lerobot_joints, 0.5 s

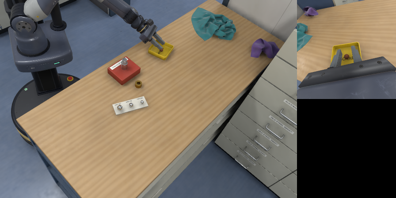R joints -79 54 79 -99 27 -60, 284 631 909, 58 60 -55, 72 -69 0, 32. Torso joints 488. Camera 1183 64 1883, -50 30 -81, 39 92 10
{"j1.pos": -79.1, "j2.pos": 53.7, "j3.pos": 78.8, "j4.pos": -98.9, "j5.pos": 27.3, "j6.pos": -60.3, "grip.pos": 29, "t1.pos": 487.7}

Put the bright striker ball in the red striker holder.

{"j1.pos": -72.2, "j2.pos": 43.2, "j3.pos": 87.7, "j4.pos": -92.8, "j5.pos": 29.1, "j6.pos": -64.7, "grip.pos": 29, "t1.pos": 487.7}
